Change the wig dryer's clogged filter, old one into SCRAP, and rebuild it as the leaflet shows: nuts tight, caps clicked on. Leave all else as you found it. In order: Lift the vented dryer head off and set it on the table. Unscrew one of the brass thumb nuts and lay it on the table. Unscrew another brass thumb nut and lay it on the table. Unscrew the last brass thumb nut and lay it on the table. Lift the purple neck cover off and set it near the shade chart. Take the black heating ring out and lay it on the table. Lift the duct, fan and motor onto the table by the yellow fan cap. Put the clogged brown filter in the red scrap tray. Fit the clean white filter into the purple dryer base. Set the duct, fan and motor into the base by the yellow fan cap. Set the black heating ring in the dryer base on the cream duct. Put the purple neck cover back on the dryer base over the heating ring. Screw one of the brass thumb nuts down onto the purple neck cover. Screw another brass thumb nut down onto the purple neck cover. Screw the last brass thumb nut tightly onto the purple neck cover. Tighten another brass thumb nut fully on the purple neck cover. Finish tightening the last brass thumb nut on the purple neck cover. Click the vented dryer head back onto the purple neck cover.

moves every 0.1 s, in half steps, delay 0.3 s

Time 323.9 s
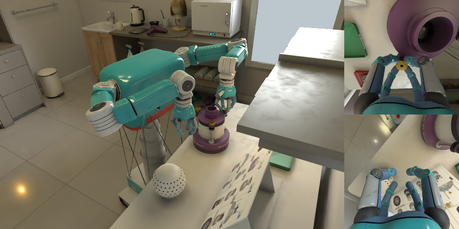C533 R501645443500600500587500450032t500477624i523500623m500523623r478500623e435607416 L549652490500600500400500504019t500516623i516500623m500484622r484500623e576605558

L501498503501616498500
L501498503499616497500e502508501
L501498503500616500500
L501498503501610498500
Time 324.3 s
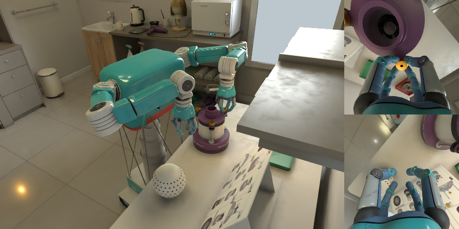C533 R500645443500600500587500450032t500477624i523500623m500523623r478500623e435607416 L549652490500600500439500579019t500516623i516500623m500484622r484500623e576608557

L501498503501568498500
L501498503500526500500
hold
hold
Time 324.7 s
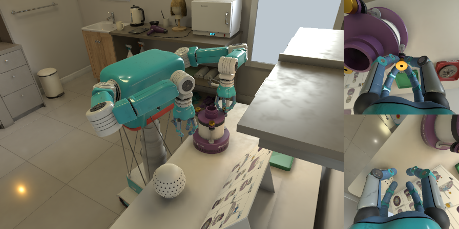C533 R500645443500600500587500450032t500477624i523500623m500523623r478500623e435607416 L549652490500600500507500600019t500516623i516500623m500484622r484500623e576610557

L501498503500494500500t500490495i485501492m500513494r515501493
L501498503500484500500t500497498i495500498m500505498r505500498
L501498503500466500500t500501500i501500500m500499500r499500500
L501498503500448500500t500502500i502500500m500498500r498500500
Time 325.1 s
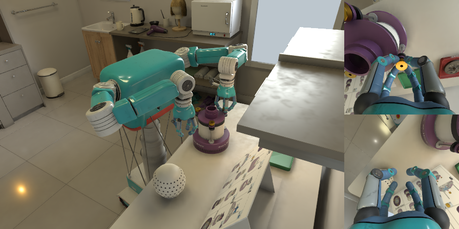C533 R500645443500600500587500450032t500477624i523500623m500523623r478500623e435607416 L549652490499600500508500600019t500516623i516500623m500484622r484500623e576610557

L499498502500418500500t500503500i503500500m500497500r497500500
L499498502500394500500t500504500i503500500m500497500r496500500
L499496502500386500500t500504500i504500499m500496500r496500500e499484504
L499496502500382500500m500497500
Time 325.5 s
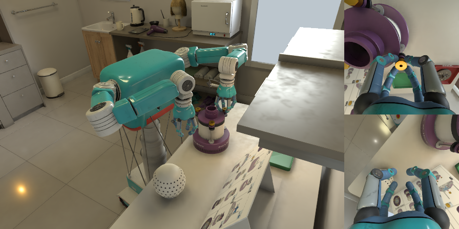C533 R501645443500600500587500450032t500477624i523500623m500523623r478500623e435607416 L549652490499600500469500595025t500518623i519500624m500480623r482500623e576609557

L497496501500382500500m500499500
L497498501500382500500t500501500i501500500
L500498500499382502500e497482503
L499498502499384502500
